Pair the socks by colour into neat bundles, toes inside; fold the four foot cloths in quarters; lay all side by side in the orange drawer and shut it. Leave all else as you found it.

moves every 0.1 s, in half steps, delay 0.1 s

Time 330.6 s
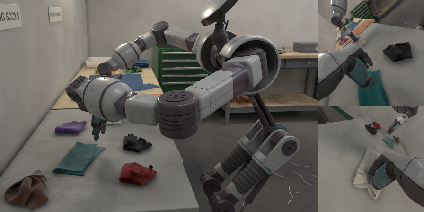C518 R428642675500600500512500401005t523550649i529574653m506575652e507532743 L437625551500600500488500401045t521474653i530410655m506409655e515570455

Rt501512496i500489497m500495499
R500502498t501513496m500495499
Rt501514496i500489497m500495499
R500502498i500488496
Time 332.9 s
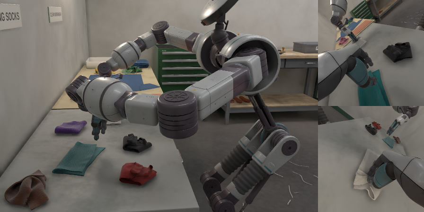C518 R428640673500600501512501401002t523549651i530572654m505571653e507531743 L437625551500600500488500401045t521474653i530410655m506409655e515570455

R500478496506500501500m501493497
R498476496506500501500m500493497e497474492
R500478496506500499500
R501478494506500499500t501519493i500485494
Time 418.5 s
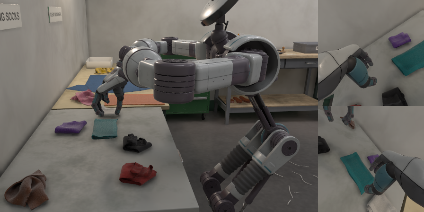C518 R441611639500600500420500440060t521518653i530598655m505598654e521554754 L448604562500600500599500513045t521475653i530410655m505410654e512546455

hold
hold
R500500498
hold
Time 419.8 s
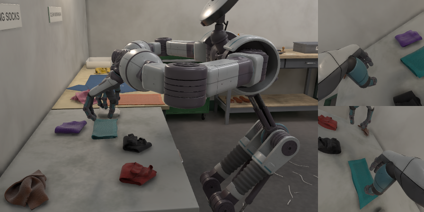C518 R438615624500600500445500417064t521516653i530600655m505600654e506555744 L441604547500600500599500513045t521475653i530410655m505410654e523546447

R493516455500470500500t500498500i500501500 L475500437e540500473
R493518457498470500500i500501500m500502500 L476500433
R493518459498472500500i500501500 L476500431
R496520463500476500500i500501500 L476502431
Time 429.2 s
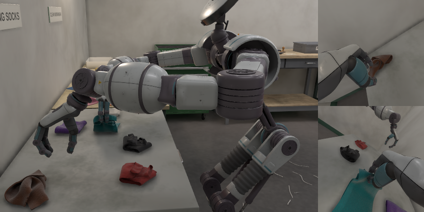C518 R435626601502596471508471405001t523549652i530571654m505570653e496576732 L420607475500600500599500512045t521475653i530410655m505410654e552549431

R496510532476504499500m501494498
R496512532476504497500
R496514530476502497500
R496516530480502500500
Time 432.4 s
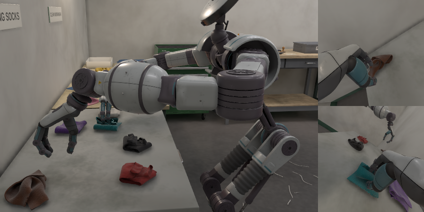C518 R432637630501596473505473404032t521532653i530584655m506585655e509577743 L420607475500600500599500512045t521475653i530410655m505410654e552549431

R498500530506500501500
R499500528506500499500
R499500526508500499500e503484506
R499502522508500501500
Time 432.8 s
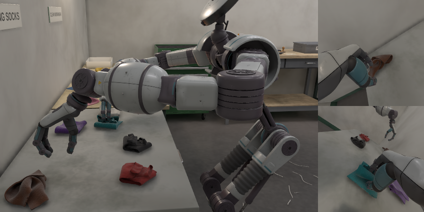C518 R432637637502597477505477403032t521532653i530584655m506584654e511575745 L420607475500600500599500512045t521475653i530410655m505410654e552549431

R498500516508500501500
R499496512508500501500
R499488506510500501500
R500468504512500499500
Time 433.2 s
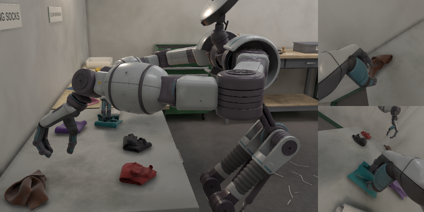C518 R432636640500599483505483402032t521532653i530584655m506584654e511572745 L420607475500600500599500512045t521475653i530410655m505410654e552549431

R500444502512500499500m500500501
R500426500512500501500e492464501
R500422498510500501500e490464499
R500448500506500499500e490476497
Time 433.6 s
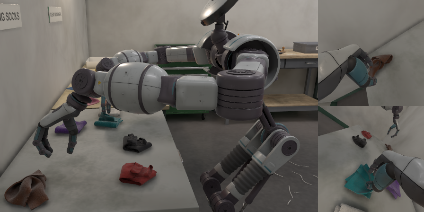C518 R432622640500600492505492400032t521532653i530584655m506584655e509566745 L420607475500600500599500512045t521475653i530410655m505410654e552548431

R500484500
hold
R498500500500500500500
R500500500
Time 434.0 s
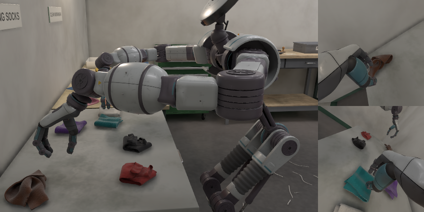C518 R432620640501600493505493400032t521532653i530584655m506584655e509565745 L420608475500600500599500512045t521475653i530410655m505410654e552549431

R500498498500502500500 L500502498500498500500
R501488492502512496500 L491512489500484500500
R500478486505524493500 L481524478500470500500t500499500
R500472482505530491500 L475530473500464500500
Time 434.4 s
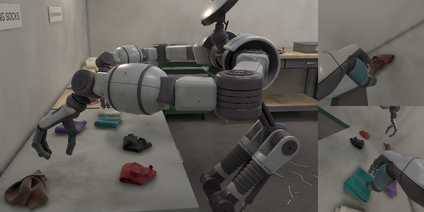C518 R432618639503600495496495400032t521532653i530584655m506584655e508564745 L418610472500600500597500524045t521475653i530410655m505410654e550549432

R500472482503530488500 L477530473500464500500i500501500m500501500
R500474482503530488500 L481528478498466502500t500498500i500502500
R500476482501530488500 L480526479498468502500t500499500i500501500
R500478482499528488500 L482524480498470500500
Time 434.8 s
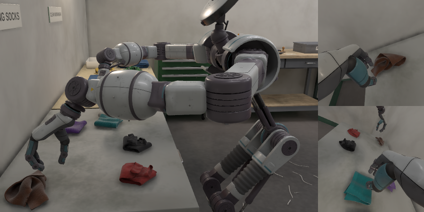C518 R432612635511599496473499404032t521532653i530584655m506584655e508561745 L414616467500600501588500547042t521473653i530411655m505410654e544552435

R500480482497528488500 L484524482498474500500t500501500m500499500
R500482480497528490500e498484500 L488524486498478500500t500500501m501500500
R500482480495528489500 L489522489498480500500
R502482480493528487500 L491520491500482502500m500501500e481500510
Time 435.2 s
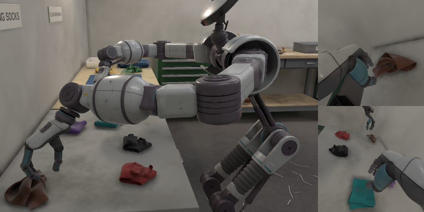C518 R433608630518598490454500411032t521532653i530584655m506584655e507558745 L411621464501600500578499562043t521474654i530411655m506410654e539554437

R500486480494528487500t500499500i500501500m500501500 L491518493500482502500
R498488480491528489500 L493516491498484502500t500500499
R498488480489526489500 L495520493498484500500
R497488477489526489500t500499500 L495520493498486500500
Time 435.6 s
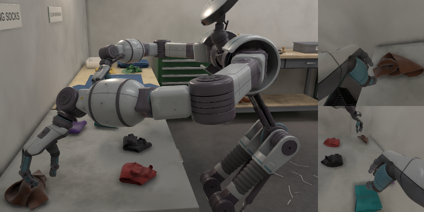C518 R433604625524595480436500423034t521531653i530585655m506585655e507558745 L409625462500600500570500572042t521473653i530411655m506411654e535555439

R497488477489526489500i500501500m500501500 L493518495498486502500
R497490475487526488500t500499500 L495516495498488502500
R495490477485528488500 L496514498498490502500
R495492475485526488500t500498500i500502500m500502499 L497514496496490502500
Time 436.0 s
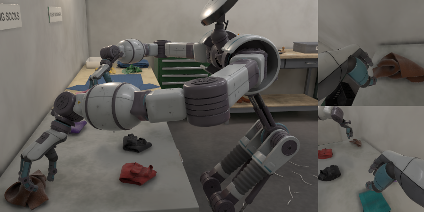C518 R432602620528590466422500437035t521530653i530586655m506586655e508558745 L408629461499600499563502578042t521473653i530411655m506411654e532556441

R495492475485526490500t500499500i500501500m500501499 L496514498496492502500
R495494473483526490500t500498500i500502500m500502500e504500502 L498514498498494502500
R495496475483524492500e504498502 L500512498498496502500
R498496484489514495500 L500508500
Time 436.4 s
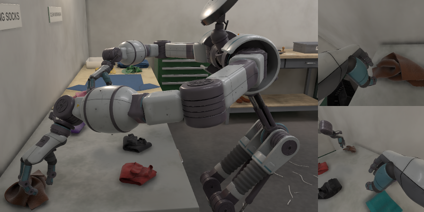C518 R431600613527583451412500453039t521529653i530588655m506588655e508558745 L407632460497600496559504581042t521473653i530411655m506411654e531558442

hold
hold
hold
L500510500
L502520502
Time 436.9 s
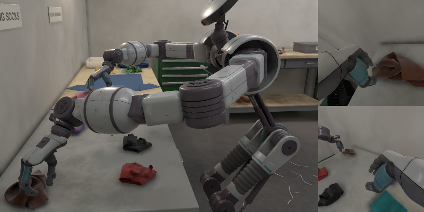C518 R431600613526582449411500454040t521528653i530588655m506588655e508558745 L407632460497600496559505581042t521473653i530411655m506411654e531558442

L502526502
L500524502
L500526502
L502524504e498504502
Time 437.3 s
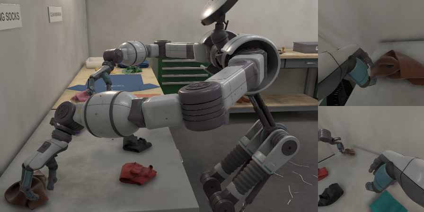C518 R431600613526582449411500454040t521528653i530588655m506588655e508558745 L407638461497600496559505581042t521473653i530411655m506411654e530561442

L502524504e498504502
L500522502t500499500i500502500m500501500e498504502
L500516500t500496500i500504500m500504500
L498504498m500501500
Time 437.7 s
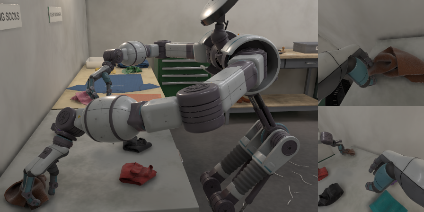C518 R431600613526582449411500454040t521528653i530588655m506588655e508559745 L408643461497600496559505581041t521473653i530412655m506411654e529561443

L498502496t500501500i500501500
L498502496t500499500i500503500m500502500
Lt500496500i500505500m500504500
L498504498t500491500i500506500m500505500
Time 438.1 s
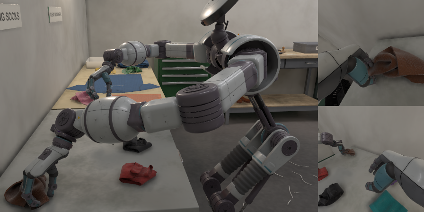C518 R431600613526582449411500454040t521528653i530588655m506588655e508559745 L407642461497600496559505581036t521471653i530415655m506414654e529561443

L498504498t500489501i500506500m500507501
L498504498t500495501i500506500m500504501
L498504498t500497500i500506500m500505500
Lt500495500i500506500m500506500
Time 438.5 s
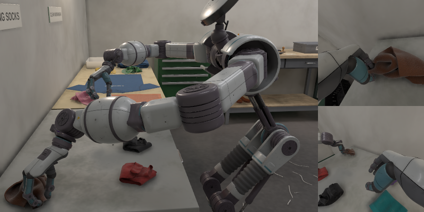C518 R431600613526582449411500454040t521528653i530588655m506588655e508559745 L407642460497600496559505581021t522462654i530422655m506420655e529561443

L498504498
Lt500494498i500505498m500502499
Lt501484495i499511497m500505498
L500504498t502478493i499515495m500507497
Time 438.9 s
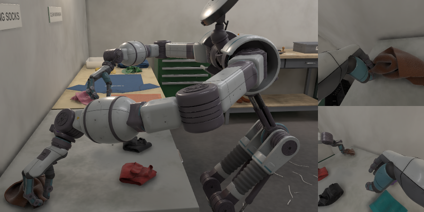C518 R431600613526582449411500454040t521528653i530588655m506588655e508559745 L407642460497600496559505581012t522459653i530427654m506425654e529561443

Lt502478492i499515495m501508497
L500504498t502476491i500516494
L500504498500500500500
hold
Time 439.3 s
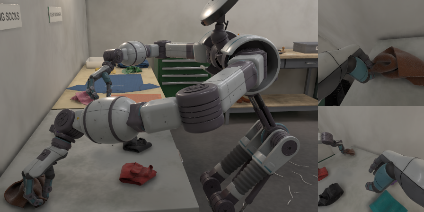C518 R431600613526582449411500454040t521528653i530588655m506588655e508559745 L407643460497600496559505581006t520455652i530429654m506429653e529562443

hold
hold
L498504500
Li498515494m500505498
hold
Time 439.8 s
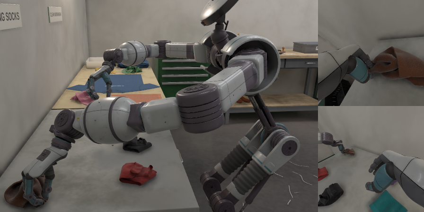C518 R431600613526582449411500454040t521528653i530588655m506588655e508559745 L406643460497600496559505581005t519454652i530430654m506429653e529562443

hold
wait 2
L502478502502500498500
L501454506504500497500
L501442510504500497500
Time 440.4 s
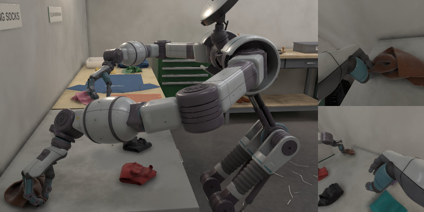C518 R431600613527582449411500454040t521528653i530588655m506588655e508559745 L407640460498600497559504581005t519454652i529430654m506429653e530560442

L502444514504500497500e500474498
L504446519504500497500
L504446521
L503450523
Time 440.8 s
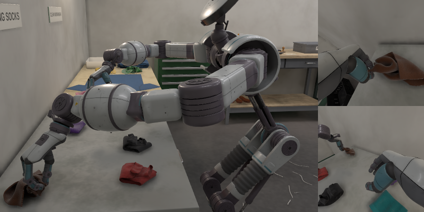C518 R431600613526582449411500454040t521528653i530588655m506588655e508559745 L407628464500600500559500581005t519454652i529430654m506429653e530555442

L503450525
L505452529e494478503
L506452533
L508454537
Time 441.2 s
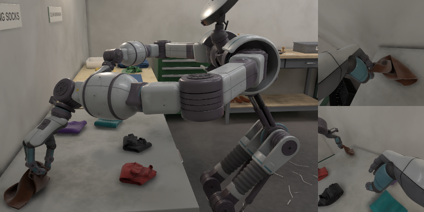C518 R431600613527582449411500454040t521528653i530588655m506588655e508559745 L408617469500600500559500581005t519454652i529430654m506429653e529551442

L508460537
L504474521
L501492506
hold
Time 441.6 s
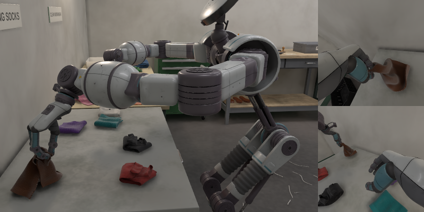C518 R431600613526582449411500454040t521528653i530588655m506588655e508559745 L410610475500600500559500581005t519454652i529430654m506429653e528550443

hold
hold
hold
hold
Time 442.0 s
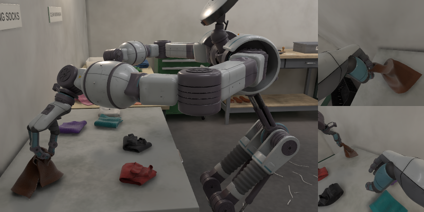C518 R431600613526582449411500454040t521528653i530588655m506588655e508559745 L410610475500600500559500581005t519454652i529430654m506429653e528550443

hold
hold
hold
hold
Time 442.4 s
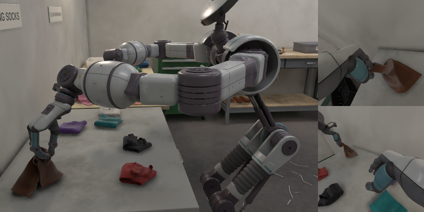C518 R431600613526582449411500454040t521528653i530588655m506588655e508559745 L410610475500600500559500581005t519454652i529430654m506429653e528550443

hold
hold
hold
L502464514500498500500
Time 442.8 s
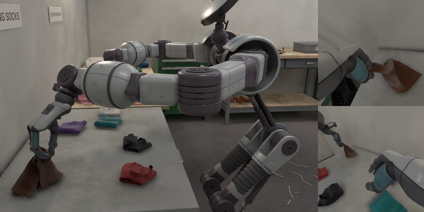C518 R431600613526582449411500454040t521528653i530588655m506588655e508559745 L410610475500600500559500581005t519454652i529430654m506429653e528550443

L505428529500496500500e487472508
L506412537500494500500e487460510
L509418539500494500500e482462514
L509422541500494500500
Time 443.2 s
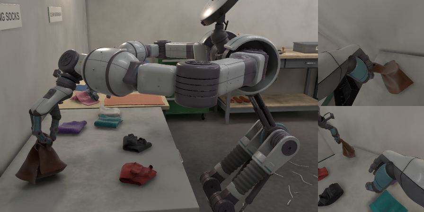C518 R431599613526582449411500454040t521528653i530588655m506588655e508558745 L411593482499600500556500583005t518454652i529430654m506429653e526543445

L511434540500492498500
L509432539500492498500
L509436543500492498500
L511444546500490498500e475470521
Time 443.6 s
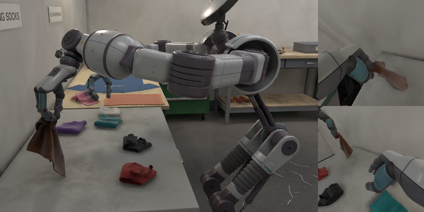C518 R431600613527582449411500454040t521528653i530588655m506588655e508559745 L413579491500600500551500586004t518454652i529430654m506429653e521538448

L512448548500490500500e477468523
L514450550500490500500e477462525
L516458552500490498500e479452528
L517452556500488500500e484428530
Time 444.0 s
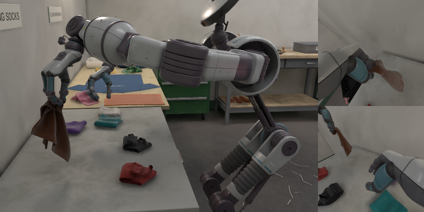C518 R431600613526582449411500454040t521528653i530588655m506588655e508559745 L416569502500600500544500590004t518454652i529430654m506429653e517529453

L523456561498486498500e483418538
L525460563498484498500e483422542
L522462565500484500500e487422545
L521466563500484500500e490420547
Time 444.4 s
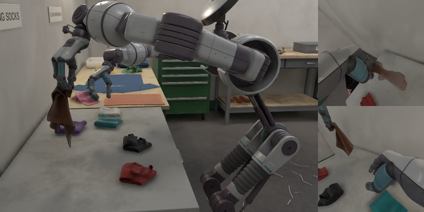C518 R431600613527582449411500454040t521528653i530588655m506588655e508559745 L421560515499600500534500594004t517454652i529430654m506429653e514512462

L521472559500484498500e492420551
L520476555500486498500e492434547
L518482551500488498500e489458539
L515490544500490498500e486480531
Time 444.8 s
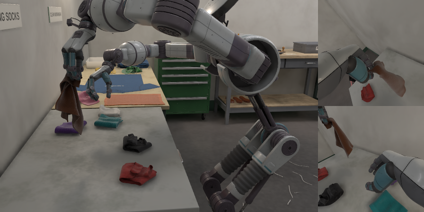C518 R431600613527582449411500454040t521528653i530588655m506588655e508559745 L426555527500600500523500597004t517454652i529431654m506429653e512499472

L511494540502492500500e485490524
L508494535502492500500e487490523
L508494533500494500500e490478529
L508498531500494498500e496468532
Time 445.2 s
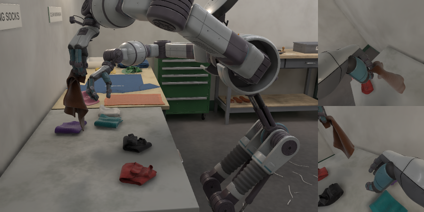C518 R431600613527582449411500454040t521528653i530588655m506588655e508559745 L428554535500600500518500598004t516454652i529431654m506428653e509495478

L508496531500494500500m500506498e496472530
L507496527500494500500e493486521
L505498523e492494517
L503500512
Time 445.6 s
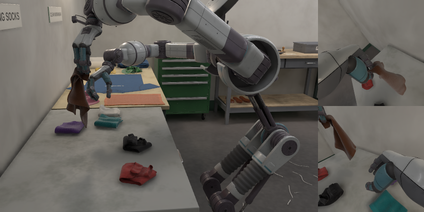C518 R431600613526582449411500454040t521528653i530588655m506588655e508559745 L429553541500600500514500599004t516454652i529431654m506428653e508491483

hold
hold
hold
hold
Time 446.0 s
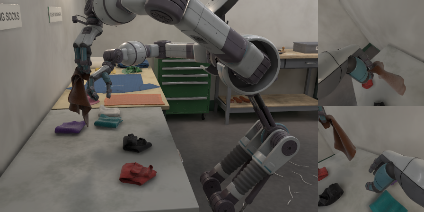C518 R431600613526582449411500454040t521528653i530588655m506588655e508559745 L430554541500600500514500599004t516454652i529431654m506428653e508491483

hold
hold
hold
hold
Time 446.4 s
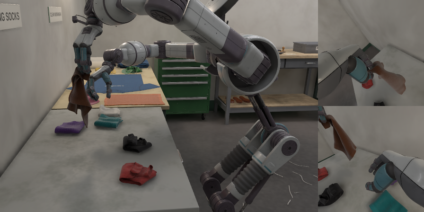C518 R431600613526582449411500454040t521528653i530588655m506588655e508559745 L430554542500600500514500599004t516454652i529431654m506428653e508491483

hold
hold
hold
hold
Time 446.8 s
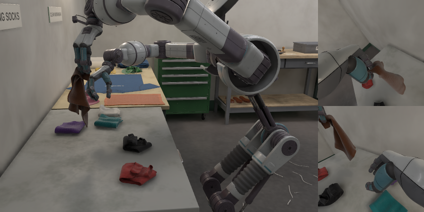C518 R431600613526582449411500454040t521528653i530588655m506588655e508559745 L430554542500600500514500599004t516454652i529431654m506428653e508491483

hold
hold
hold
hold
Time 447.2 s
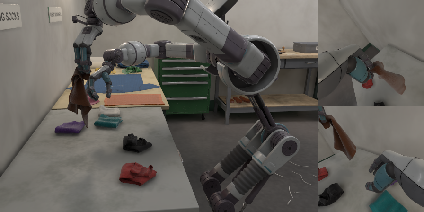C518 R431600613526582449411500454040t521528653i530588655m506588655e508559745 L430554542500600500514500599004t516454652i529431654m506428653e508491483

hold
hold
hold
hold
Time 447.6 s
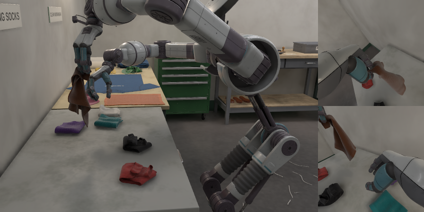C518 R431600613526582449411500454040t521528653i530588655m506588655e508559745 L430554542500600500514500599004t516454652i529431654m506428653e508491483

hold
hold
hold
hold
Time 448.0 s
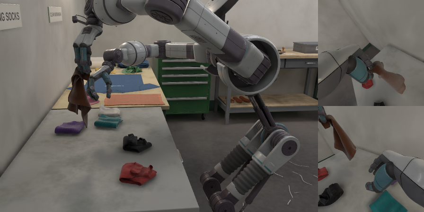C518 R431600613526582449411500454040t521528653i530588655m506588655e508559745 L430554542500600500514500599004t516454652i529431654m506428653e508491483

hold
hold
hold
hold
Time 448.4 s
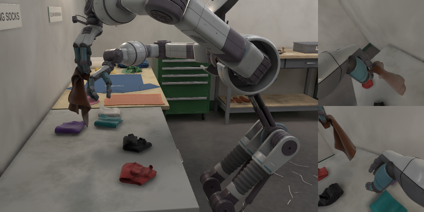C518 R431600613526582449411500454040t521528653i530588655m506588655e508559745 L430554542500600500514500599004t516454652i529431654m506428653e508491483

hold
hold
hold
R500500498 L500500500500504500500
R498498498498502500500 L500500500500508500500
